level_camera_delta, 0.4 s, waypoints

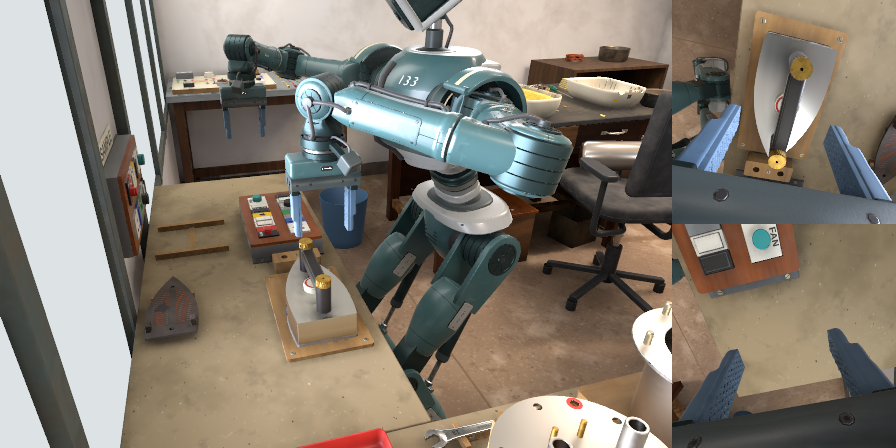R -236 361 1256, -2 100 0, -96 -2 -27, 75. L -22 364 726, 0 100 0, -96 0 -26, 75. Base. Camera 560, 0 45 89, 100 0 0

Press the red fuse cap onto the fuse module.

R494502517500500500500 L500500500 B500500500
